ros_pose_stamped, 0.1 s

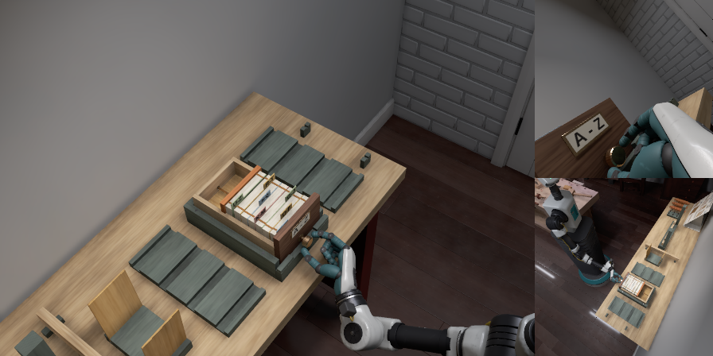R 544 -379 918, 95 -31 -1, -29 -89 36, 16, tips 15 25 124, 15 69 125, 6 44 73, -10 40 66, -22 40 59. Base. Camera 305 369 2123, 26 -58 -78, -94 -34 -6
pose: {position: {x: 0.5439, y: -0.3790, z: 0.9179}, orientation: {x: 0.710, y: 0.018, z: 0.663, w: 0.237}}
gripper: {position: 0.0161}
thumb: {thumb_x: 0.0147, thumb_y: 0.0251, thumb_z: 0.1243}
index: {index_x: 0.0151, index_y: 0.0689, index_z: 0.1254}
middle: {middle_x: 0.0063, middle_y: 0.0437, middle_z: 0.0733}
ring: {ring_x: -0.0100, ring_y: 0.0402, ring_z: 0.0659}
little: {little_x: -0.0216, little_y: 0.0397, little_z: 0.0587}
base: {forward: 0.0000, left: 0.0000, turn_left: 0.000}

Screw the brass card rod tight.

pose: {position: {x: 0.5447, y: -0.3780, z: 0.9184}, orientation: {x: 0.702, y: 0.085, z: 0.642, w: 0.296}}
gripper: {position: 0.0160}
thumb: {thumb_x: 0.0146, thumb_y: 0.0256, thumb_z: 0.1243}
index: {index_x: 0.0150, index_y: 0.0685, index_z: 0.1253}
middle: {middle_x: 0.0063, middle_y: 0.0439, middle_z: 0.0736}
ring: {ring_x: -0.0100, ring_y: 0.0402, ring_z: 0.0660}
little: {little_x: -0.0211, little_y: 0.0392, little_z: 0.0591}
base: {forward: 0.0001, left: -0.0002, turn_left: 0.000}
